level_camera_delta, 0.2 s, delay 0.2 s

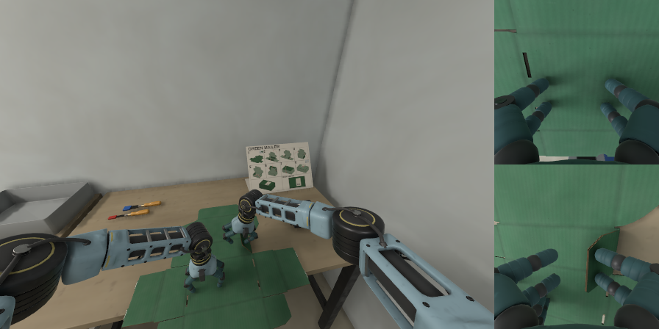R -41 587 457, -26 96 7, 95 24 21, 40, tips 19 -28 113, 19 28 112, -19 32 115, -19 -29 113. L -140 625 318, 0 100 0, 98 0 19, 71, tips 19 44 129, 19 -43 129, -19 -43 129, -19 43 129. Base. Head -11 28. Camera 639, 0 46 89, 100 0 0

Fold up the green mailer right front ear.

R567463449490499505501t500500500i500501501m500498498r500500500 L499508499500500500498t500498501i500500501m500504501r500501500 B500500500
